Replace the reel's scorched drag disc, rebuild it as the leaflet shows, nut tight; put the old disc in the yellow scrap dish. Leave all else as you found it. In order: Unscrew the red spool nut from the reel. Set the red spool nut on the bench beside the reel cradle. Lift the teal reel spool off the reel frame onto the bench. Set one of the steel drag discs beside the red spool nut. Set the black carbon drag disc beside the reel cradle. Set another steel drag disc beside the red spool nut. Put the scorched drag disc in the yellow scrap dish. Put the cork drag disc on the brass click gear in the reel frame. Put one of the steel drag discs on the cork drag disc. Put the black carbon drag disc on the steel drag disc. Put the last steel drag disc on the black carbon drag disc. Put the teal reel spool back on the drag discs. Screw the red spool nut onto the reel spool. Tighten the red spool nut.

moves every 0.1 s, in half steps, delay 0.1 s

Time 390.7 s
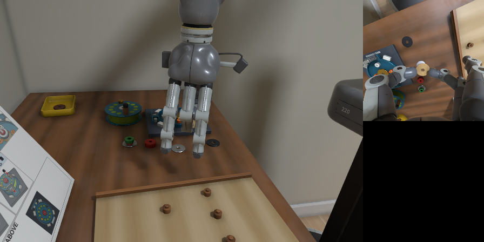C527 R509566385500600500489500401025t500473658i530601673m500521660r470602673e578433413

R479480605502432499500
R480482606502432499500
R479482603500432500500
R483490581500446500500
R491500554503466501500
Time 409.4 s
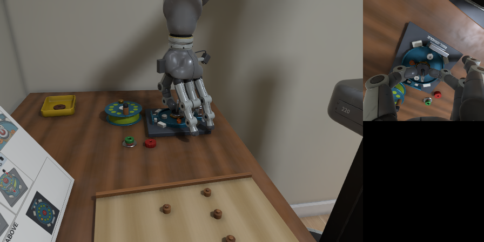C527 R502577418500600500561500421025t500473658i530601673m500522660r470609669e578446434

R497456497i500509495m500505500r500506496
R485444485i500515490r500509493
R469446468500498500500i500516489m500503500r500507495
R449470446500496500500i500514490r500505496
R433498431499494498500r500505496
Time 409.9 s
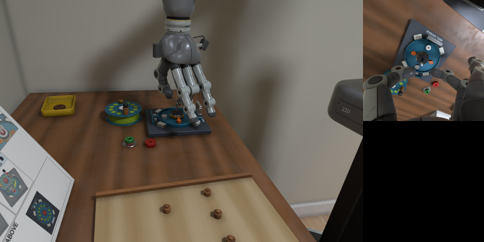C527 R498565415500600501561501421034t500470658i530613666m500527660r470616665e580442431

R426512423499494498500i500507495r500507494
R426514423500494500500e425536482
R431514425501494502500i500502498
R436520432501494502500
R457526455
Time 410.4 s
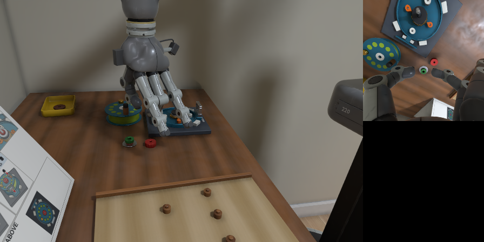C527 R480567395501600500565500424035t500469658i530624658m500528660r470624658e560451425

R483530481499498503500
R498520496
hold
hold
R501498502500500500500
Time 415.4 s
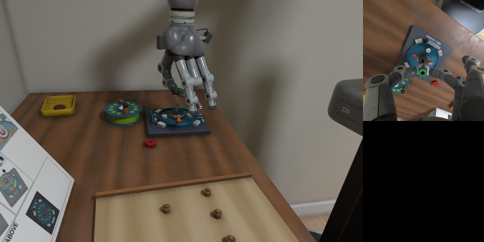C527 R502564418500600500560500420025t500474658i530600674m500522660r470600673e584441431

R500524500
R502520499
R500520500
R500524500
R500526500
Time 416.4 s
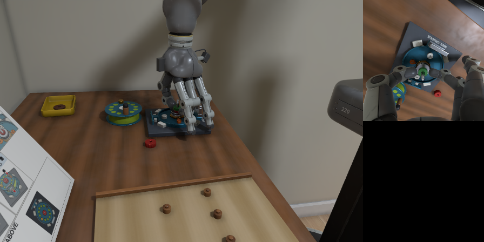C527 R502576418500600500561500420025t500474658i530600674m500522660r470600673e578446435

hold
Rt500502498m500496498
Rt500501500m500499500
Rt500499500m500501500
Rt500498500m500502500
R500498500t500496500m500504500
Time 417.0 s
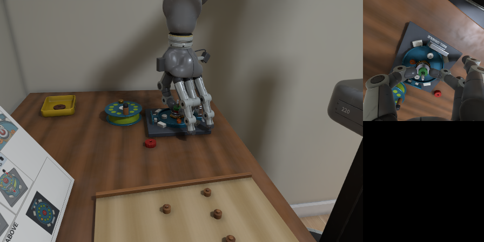C527 R502576418500600500561500420025t500474658i530600674m500522660r470600673e578446434

R500480500t500494500i500504498m500507500r500505498
R500458500t500489503i500514492m500514505r500513493e518484492
R494434501500504500500t500486511i500518488m500521517r500515491e524476485
R479426502500508500500t500477517i500516489m500521515r500516489e515478480
R444450507500518500500t500474513i500511491m500524510r500513490e477502488
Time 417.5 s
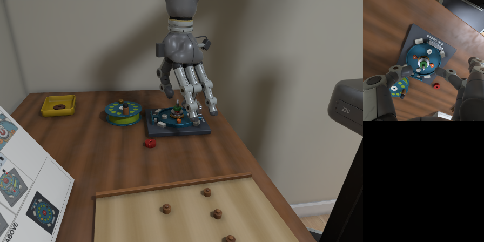C527 R500565419499600500559500419058t500461665i530614665m500542672r470613666e582443433

R413486511499528498500t500471508i500507494m500524504r500509493e439530500
R397506514499532498500r500505496e421546503
R397506514502534499500i500503498m500510500e421548499
R403504513503532501500
R409506511501530502500
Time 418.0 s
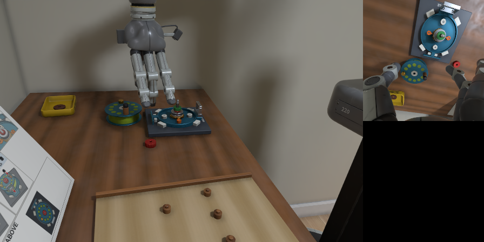C527 R477561421501600500535499406117t500428677i530625657m500569678r470625657e567450431

R432512509501522502500
R459512507503512501500
R484508503502506504500
R496502500
R501500502501500502500
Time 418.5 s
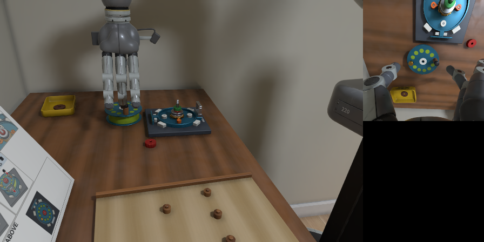C527 R464564423500600500520500402118t500428676i530625657m500569678r470624657e555459429

hold
hold
hold
hold
R499520498
R499544498
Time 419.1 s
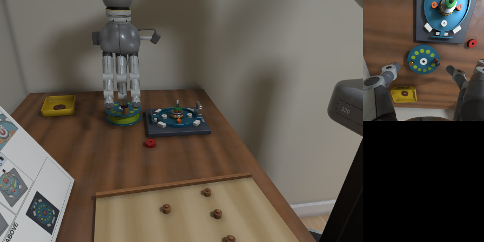C527 R464565423500600500521500402118t500428676i530625657m500569678r470625657e555459429

R499560498
R500560500
R500548500
R500532500e493518509
R500516500e497512508
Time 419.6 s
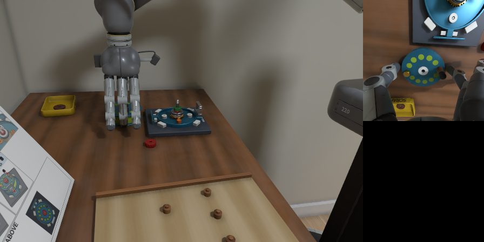C527 R463579423500600500521500402118t500428676i530625657m500569678r470624657e551466431

hold
hold
Rt500506499m500495500
Rt500507499m500494500
Rm500494500
Rt500502500m500494500
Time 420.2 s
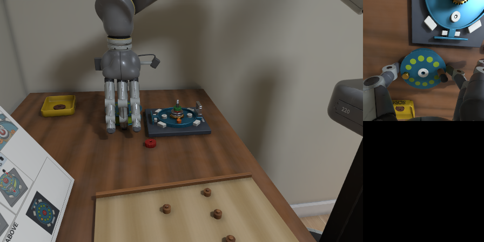C527 R463580423500600500521500402108t500434676i530625657m500565678r470624657e551466432

Rm500494500
Rt500501500m500494500
Rt500503500m500494500
Rt500504500m500494500
Rt500505500m500494500
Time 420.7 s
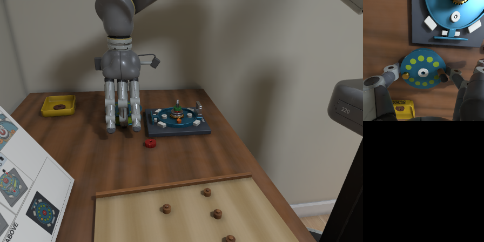C527 R463580423500600500521500402099t500435676i530625657m500558678r470624657e551466432

Rm500494500
Rt500504500m500495500
Rt500499500m500495500
Rt500502500
Rt500507501i500497503m500489500r500497503
Rt500513500i500493506m500483498r500493506
Rt500513500i500491507m500482498r500491508
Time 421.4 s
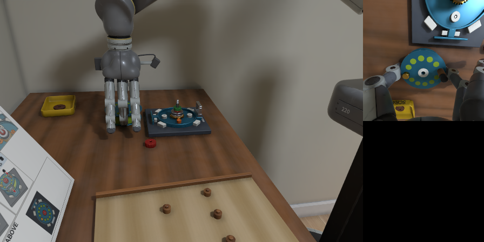C527 R463580423500600500521500402089t500439676i530624657m500551678r470624658e551466432

R500496500t500514500i500492506m500480498r500492506
R499478498i500492506r500492506
R499454498i500492505r500494505
R502430499i500492505
R509420501500498500500i500492505r500499500
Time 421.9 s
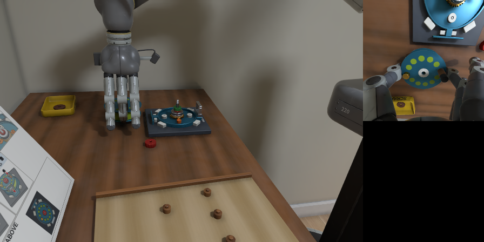C527 R463575423500600500521500402086t500441676i530612667m500550678r470609670e552464431

R541434495500486500500i500492505r500498501
R580460490499474498500i500492505r500495503e569446508
R603478486499468498500i500494503r500494503e581446511
R607484487499464498500e583446506
R607488487499464498500i500498501r500496502e582450499
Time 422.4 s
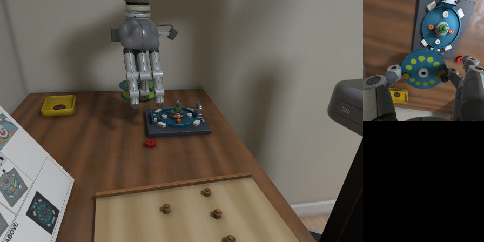C527 R478561421499600500537500407086t500441676i530600674m500550678r470604672e567449430

R603490486499468498500i500497501r500495502e578456495
R576498489499476498500
R547504493499484498500r500496502
R521506498i500499500r500497501
R506502499
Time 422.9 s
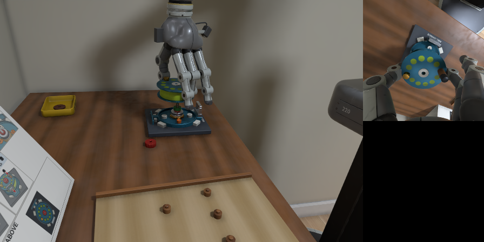C527 R501559419499600501560501420086t500441676i530595676m500550678r470597675e585439429

hold
hold
hold
hold
hold
R500518500
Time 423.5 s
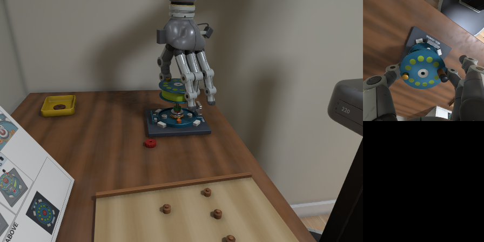C527 R502559419500600500560500420082t500443676i530595676m500549678r470595676e585439430

R498538501
R498542501
R500536500
R502528499
R499522498
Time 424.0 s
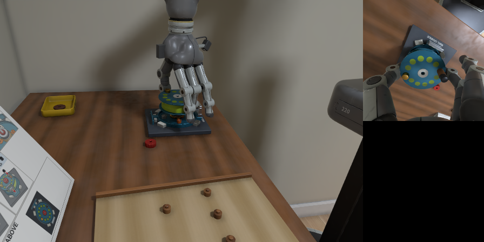C527 R502569419500600500560500420082t500443676i530595676m500549678r470595676e582442432

R500522500
R501520502
R500512500
hold
hold
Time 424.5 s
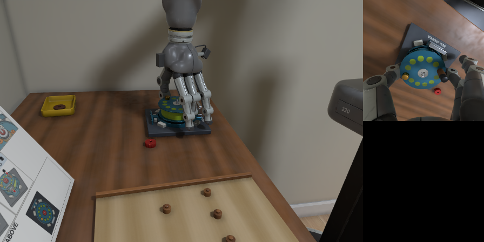C527 R501573419500600500560500420082t500443676i530595676m500549678r470595676e579445433

R502502499500498500500t500509500m500486499
Rt500503500m500495500
Rt500499500m500501500
R500502500t500498500m500502500
Rt500497501m500503500
R500498500t500496501m500504500
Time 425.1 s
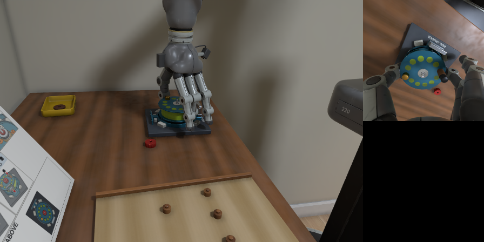C527 R501573419500600500561500421087t500441676i530595676m500551678r470595676e579445433

R502476499t500485501i500514493m500517500r500514493
R500448500t500485500i500517491m500518500r500517491e526480489
R500426500t500489499i500517490m500512500r500517490
R500422500500502500500t500496499i500516489r500516489
R500450500t500501499i500513490r500513490
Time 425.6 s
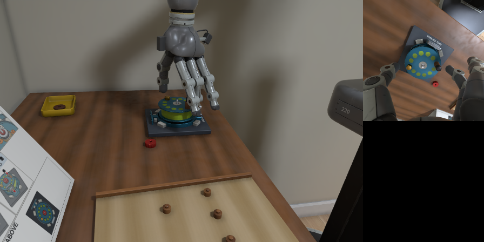C527 R502561419500600500561501420118t500426677i530612667m500568678r470612667e584441431

R500484500t500504499i500510492r500510492
R498500501
Rt500503500
R499502494500498500500t500503500m500495500
R489508474500492500500t500511500m500488500r500501499
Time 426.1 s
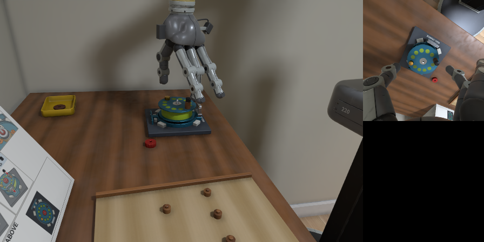C527 R501557419500600500560500420115t500430676i530624657m500568678r470624658e587438428

R475516452500486500500m500488500
R465522434500480500500t500509500m500488500
R464524426500476500500t500506500m500488500
R462524423500476500500t500505500m500488495
R463524424500476500500t500507500m500488490e443528494
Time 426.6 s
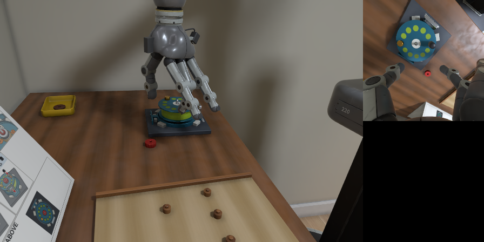C527 R494562403500600500573500432086t500441676i530624657m500550678r470625657e577442427

R465528428500478500500t500508500m500487483
R470530439501482502500t500509499m500488487
R482530462499488503500t500511492m500489493
R494526487t500512488m500491498
R500514500t500513483m500495499
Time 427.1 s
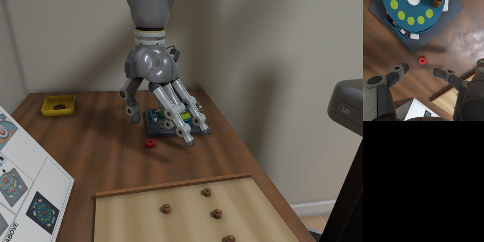C527 R487571388500600500583500444049t500456670i530624657m500529661r470625657e562449425

Rt500511488m500497500
R499500498500500500500t500508493m500499500
Rt500506498m500499500
R501500502t500505500
Rt500494505m500497499r500499501
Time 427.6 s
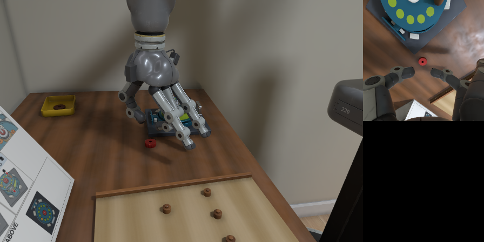C527 R487571388500600500583500444034t500469657i530624657m500526660r470625657e562450425

Rt500503501m500499500r500500501
hold
Rt500505498m500501500
hold
R500504500r500501499
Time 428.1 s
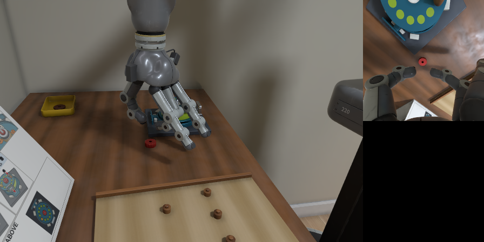C527 R487571388500600500583500444030t500471658i530624657m500525660r470624658e562450425

R500528500
R498552501
R498554501
R500542500
R502524499
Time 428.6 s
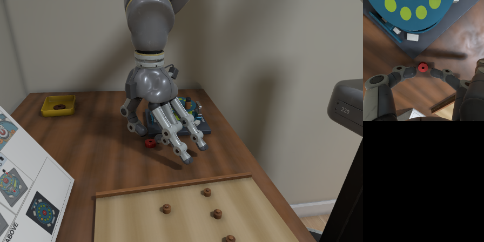C527 R487581388500600500583500444030t500472658i530624657m500525660r470623658e558454426

R500508500
hold
hold
Rt500504500m500496500
Rt500505500m500495500
Rm500495500
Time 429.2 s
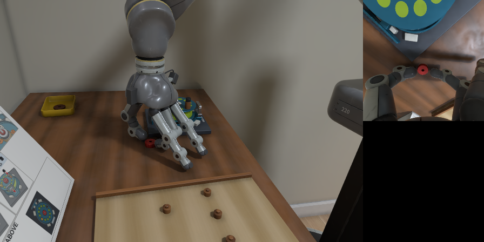C527 R487583388500600500583500444027t500474658i530624657m500524660r470623658e556455426

Rt500504500m500495500
Rm500495500
Rt500498500m500499500
Rt500500499i500499501m500496498r500500499
Rt500501498i500495505m500496497r500498502
R500498500t500503499i500493506m500495498r500497502
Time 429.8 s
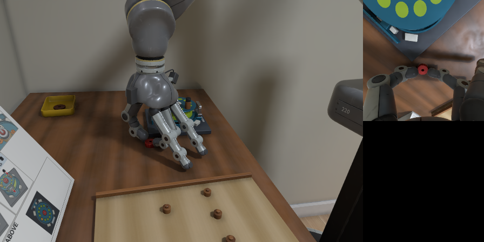C527 R487583388500600500583500444019t500476658i530624658m500518660r470622660e556455426

R500482500i500495504r500498501e508496503
R500462500t500504499i500498502m500495499r500498501e516484502
R500440500t500505498i500500499m500494498r500499500e526472495
R502426504500504500500i500500499m500493497r500501499e533464490
R511426521500520500500t500506497i500497502m500491496r500502499e546460491
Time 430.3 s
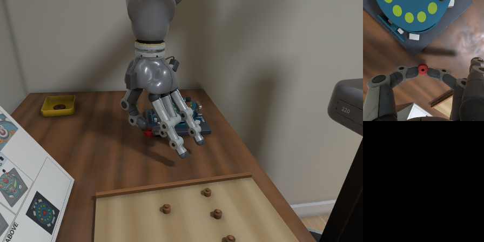C527 R487571388500600500582500443018t500477658i530615665m500518660r470611668e562449425

R523432543500540500500i500492505r500502498e556458493
R533444562499560498500t500507497m500490495r500501499
R539454575499570498500i500492505m500489495r500499501
R539460581499574498500t500508496i500492505m500488494r500493504
R540462579499574498500i500492505r500494504
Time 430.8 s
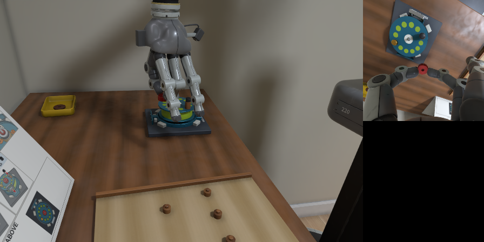C527 R494557403500600500546500411018t500477658i530607670m500518660r470612667e576440424

R537480571500570500500i500492504r500495503
R530500561500558500500i500494503r500494503
R518518538499534498500e507502510
R506528513i500497501r500495503e494510516
R500520500502500499500r500495502e491508508
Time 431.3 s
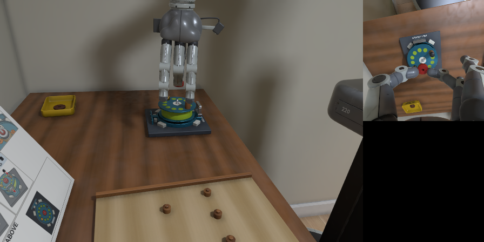C527 R502556418500600499498499400018t500477658i530597675m500518660r470601673e586434422

R499506498
hold
Ri500499500r500497501
hold
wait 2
R500516500
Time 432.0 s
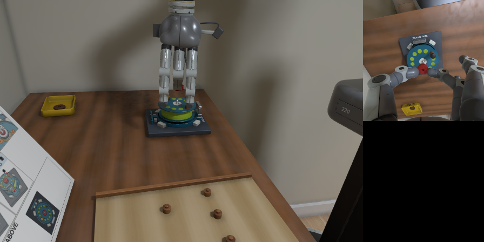C527 R501557418500600500498500400018t500477658i530594676m500518660r470595676e585435423

R498534501
R498538501
R498532501
R500522500
R500514500
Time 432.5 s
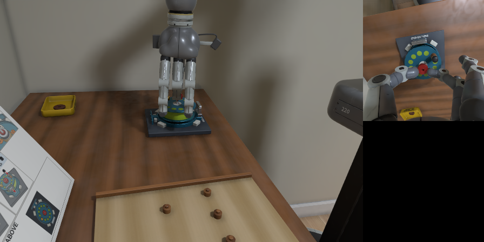C527 R501565419500600500498500400018t500477658i530594676m500518660r470595676e581438426

R500508500
R500504500500508500500
R498504501500544500500
R498504501500582500500
R498504501500600500500e490490476
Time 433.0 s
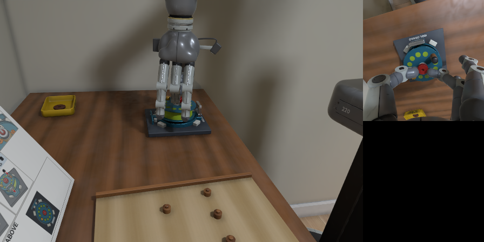C527 R501566419500600500484500401018t500477658i530594676m500518660r470595676e580438425

R498504501500604500500
R499504503500606500500
R499504503500606500500
R501504502498604501500
R501504502500604500500e492492477
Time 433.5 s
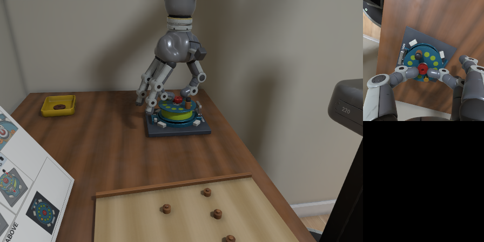C527 R501566419500600500409500458018t500477658i530594676m500518660r470595676e577435417

R501504502500606500500
R501504502500606500500
R501504502500604500500
R501504502500604500500
R502504499501606502500e492494477
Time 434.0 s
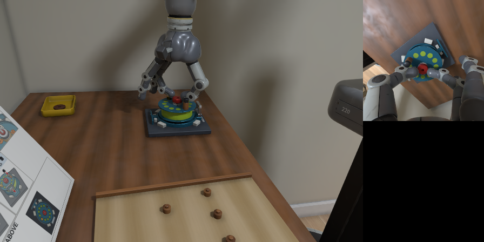C527 R501566419500600500415501553018t500477658i530594676m500518660r470595676e575433409

R502504499501606502500
R502504499500604500500
R502504499500604500500
R502504499500604500500
R502504499500604500500e491498480
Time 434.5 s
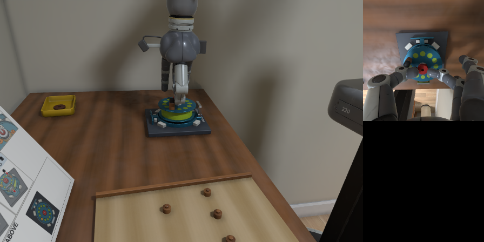C527 R501566419500600500498500600018t500477658i530594676m500518660r470595676e573431402

R501504497500606500500
R499504498500606500500
R499504498500604500500
R499502498500604500500e490500481
R499504498500604500500
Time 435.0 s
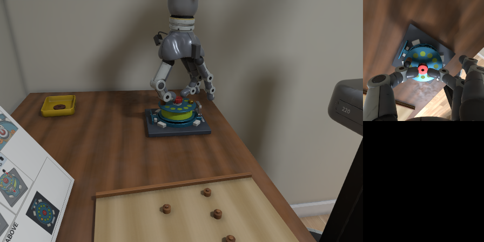C527 R502566419500600500583500556018t500477658i530594676m500518660r470595676e571430395

R499504498500604500500
R499502498500604500500
R497502499500598500500
R497502499500562500500
hold
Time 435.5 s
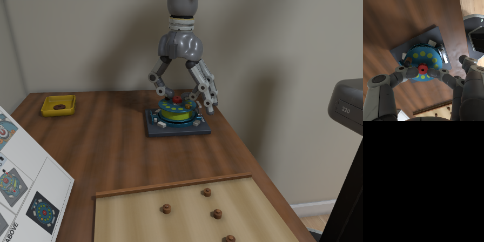C527 R502567419500600501593500463018t500477658i530594676m500518660r470595676e568430389

hold
hold
Rt500504498m500494498
R500502500500498500500t500500501m500499500
R500502500500496500500t500498500m500501500
R500504500500490500500t500497500m500503500
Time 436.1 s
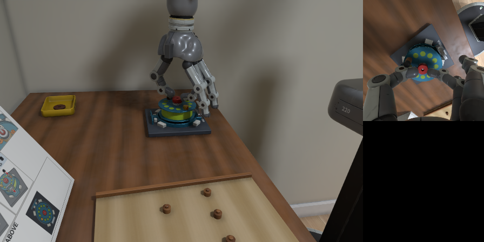C527 R502566419500600501589500455018t500477658i530594676m500518660r470595676e568430388

R500504500500454500500t500495500m500505500
R501502502500414500500t500494500i500509496m500508500r500508496
R499500503500396500500t500496500i500519490m500506500r500519490
R499500503499394498500t500499499m500503500r500520488
R501500502499396498500i500519488r500518488
